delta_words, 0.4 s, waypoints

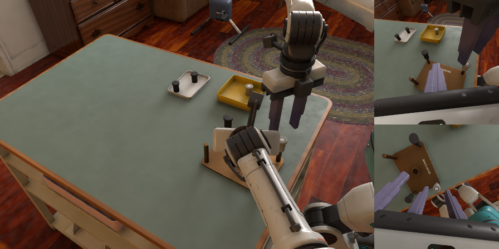R 201 555 563, 0 100 0, 93 0 37, 48. L 102 568 553, 11 64 76, 99 0 -14, 0. Base. Camera 689, -5 69 72, 100 7 0

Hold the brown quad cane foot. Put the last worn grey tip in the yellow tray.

R near 3 tipaway 0 L right 1 down 1 near 1 cw 1 B500500500
